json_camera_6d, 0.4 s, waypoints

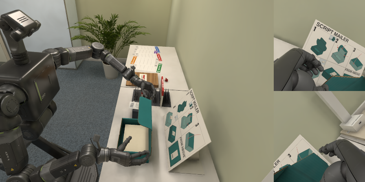R 7 252 804, 71 -28 65, 69 44 -57, 96, tips 15 -12 123, 21 102 125, 4 106 125, -12 107 121, -28 104 102. L 82 30 1122, 18 83 -52, -98 9 -20, 30, tips 15 -24 124, 21 -69 126, 4 -69 125, -12 -70 122, -27 -71 109. Base. Camera 877, 4 -82 -58
{"right": {"position": [0.007, 0.252, 0.804], "rotation": [0.127, -0.854, -0.505, 0.690, 0.442, -0.573], "gripper": 0.096, "thumb": [0.015, -0.012, 0.123], "index": [0.021, 0.102, 0.125], "middle": [0.004, 0.106, 0.125], "ring": [-0.012, 0.107, 0.121], "little": [-0.028, 0.104, 0.102]}, "left": {"position": [0.082, 0.030, 1.122], "rotation": [0.116, -0.544, -0.831, -0.976, 0.090, -0.196], "gripper": 0.030, "thumb": [0.015, -0.024, 0.124], "index": [0.021, -0.069, 0.126], "middle": [0.004, -0.069, 0.125], "ring": [-0.012, -0.070, 0.122], "little": [-0.027, -0.071, 0.109]}, "base": [0.000, 0.000, 0.000]}

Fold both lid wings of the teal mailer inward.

{"right": {"position": [0.019, 0.248, 0.810], "rotation": [0.127, -0.854, -0.505, 0.690, 0.442, -0.573], "gripper": 0.096, "thumb": [0.015, -0.012, 0.124], "index": [0.021, 0.106, 0.124], "middle": [0.004, 0.106, 0.125], "ring": [-0.013, 0.107, 0.121], "little": [-0.028, 0.104, 0.102]}, "left": {"position": [0.083, 0.052, 1.092], "rotation": [0.116, -0.544, -0.831, -0.976, 0.090, -0.196], "gripper": 0.020, "thumb": [0.015, -0.030, 0.124], "index": [0.021, -0.063, 0.126], "middle": [0.004, -0.064, 0.125], "ring": [-0.012, -0.065, 0.122], "little": [-0.027, -0.066, 0.109]}, "base": [0.000, 0.000, 0.000]}
